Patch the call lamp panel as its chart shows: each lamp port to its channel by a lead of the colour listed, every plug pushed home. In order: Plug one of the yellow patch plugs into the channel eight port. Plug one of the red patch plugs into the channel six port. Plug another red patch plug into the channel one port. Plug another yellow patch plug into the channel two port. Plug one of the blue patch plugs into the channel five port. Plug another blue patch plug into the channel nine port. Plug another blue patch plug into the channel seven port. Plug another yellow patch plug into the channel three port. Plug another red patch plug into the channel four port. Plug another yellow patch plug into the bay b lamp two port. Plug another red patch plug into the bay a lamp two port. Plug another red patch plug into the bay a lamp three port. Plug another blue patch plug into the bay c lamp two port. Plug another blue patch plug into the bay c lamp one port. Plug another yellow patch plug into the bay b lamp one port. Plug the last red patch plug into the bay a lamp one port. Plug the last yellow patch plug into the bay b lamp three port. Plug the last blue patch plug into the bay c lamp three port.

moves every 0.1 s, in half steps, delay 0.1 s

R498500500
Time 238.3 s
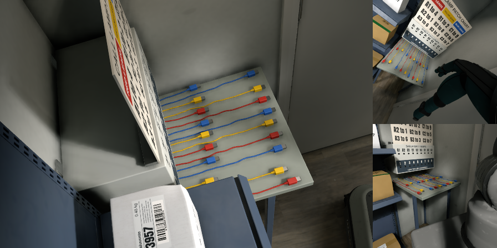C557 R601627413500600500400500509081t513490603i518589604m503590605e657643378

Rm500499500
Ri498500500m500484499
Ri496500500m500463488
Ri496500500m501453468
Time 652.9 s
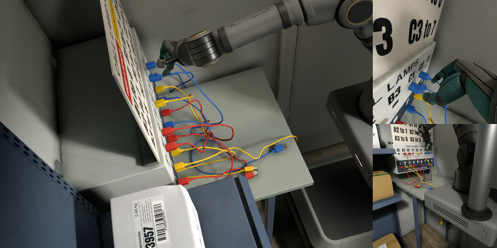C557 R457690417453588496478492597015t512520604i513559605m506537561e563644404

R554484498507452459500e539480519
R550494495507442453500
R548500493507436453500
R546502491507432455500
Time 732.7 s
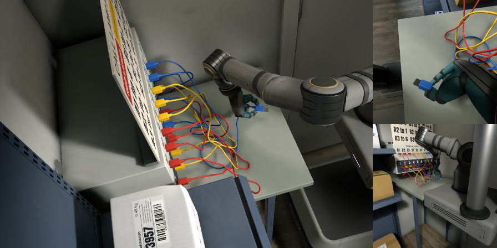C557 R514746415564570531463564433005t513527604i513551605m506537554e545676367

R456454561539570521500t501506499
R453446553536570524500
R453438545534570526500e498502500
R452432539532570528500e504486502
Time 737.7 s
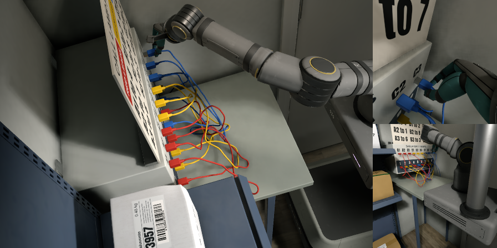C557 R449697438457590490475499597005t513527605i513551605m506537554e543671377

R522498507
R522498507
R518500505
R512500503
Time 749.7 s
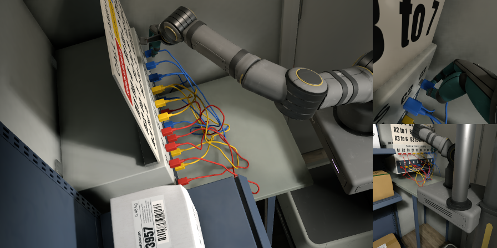C557 R446697437459591491478500598002t510530603i513552606m505538553e533668367

R475504486t509534480
R477504487497496508500t509534480i509462476
R479504487498496506500
hold
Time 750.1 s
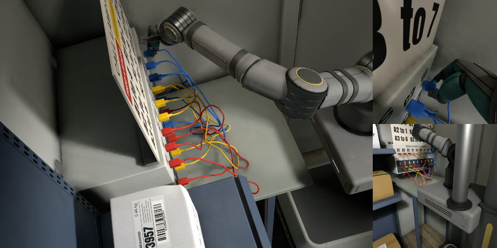C557 R444697437455589490478500598002t508531603i513552606m505538552e533668367

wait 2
R487502491t507526487i506469484
R490502493t503510497i502489497
R494502496t500499500i500501500
R498502502
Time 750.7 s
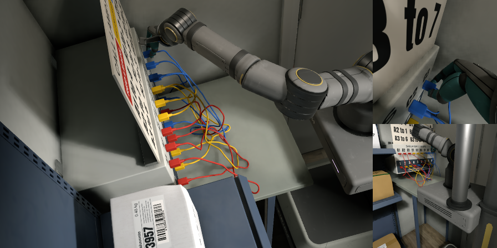C557 R444697436454588490478500598003t507530603i513554606m505538552e533668367

R504502506t501499500
R509500509
R511498509t501497500i500502500
R510496507t502492500i500506499m500500503
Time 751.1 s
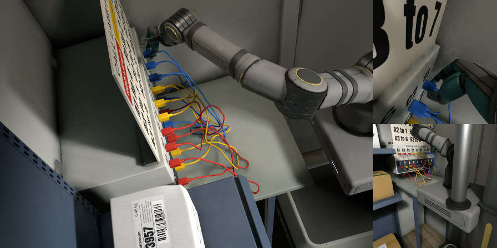C557 R444697437454588489477500597006t508528603i513555606m505538552e534667367

R514488507t504491501i500505499m500499505
R522478507t504495501i500501499m500497505
R539462508500498498500t503494501i500504500m500499504
R559448508502494494500t501491500i500509500m500501503
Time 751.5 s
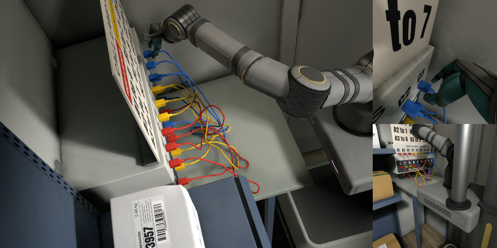C557 R447696438454588489477500597015t512520604i513559605m505536557e535665367

R580440503503486484500t501491500m500501503
R600438495504474474500i500506500m500500503e553446489
R617448484508462463500m500499503
R629462478509450455500
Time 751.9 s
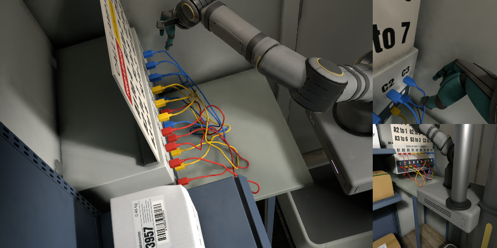C557 R459687438463592487469500595029t513511604i513568605m505537561e541658365

R637484475509440449500m500500501
R641504477507434447500
R643522479505432450500e578454499
R643532479503430452500e574464497
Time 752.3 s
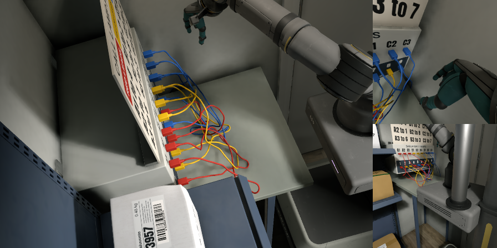C557 R481684434491599485442507581030t513510604i513568605m505536563e553649363

R635536479501432456500
R625536482501436460500
R599530486500448468500
R573522489498462476500
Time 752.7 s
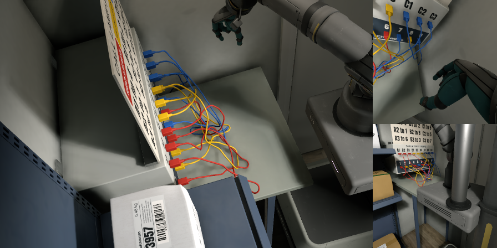C557 R503689431518598489421521557030t513510604i513568605m505536563e564644363

R544512493499476486500
hold
hold
hold
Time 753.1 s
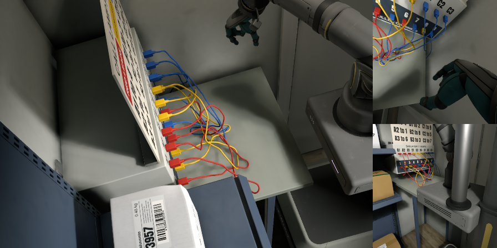C557 R511691430527596491415528546030t513510604i513568605m505536563e569642362

hold
hold
hold
hold
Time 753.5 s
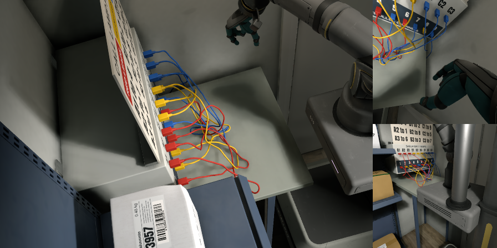C557 R511691430527596491415528545030t513510604i513568605m505536563e569642363

hold
hold
hold
hold
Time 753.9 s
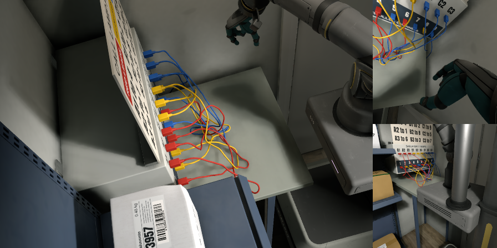C557 R511691430527596491415528545030t513510604i513568605m505536563e569642363

done
